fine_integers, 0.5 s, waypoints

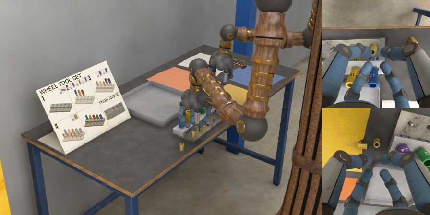R 533 -164 134, 15 3 -99, 53 84 11, 30, tips 0 -25 179, 25 0 179, 0 25 178, -25 0 179. L 444 157 85, 7 -3 -100, -69 72 -7, 31, tips 0 26 178, 25 0 179, 0 -25 179, -25 0 179. Base. Camera -614 1698 1166, 55 -69 -47, -78 -63 0
53321,-16394,13382,8461,28776,1056,3008,0,-2502,17888,2460,3,17883,-11,2467,17842,-2495,3,17885,44357,15682,8485,-11500,28649,-882,3130,0,2560,17834,2531,-23,17867,-41,-2530,17851,-2546,16,17870,0,0,0

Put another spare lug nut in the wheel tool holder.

53319,-16349,13377,8460,28774,1036,3043,0,-2549,17883,2464,3,17869,-11,2493,17850,-2482,3,17845,43655,25264,7554,-10408,29042,-490,3141,0,2569,17834,2544,-23,17864,-43,-2542,17848,-2560,27,17868,-16,-15,0
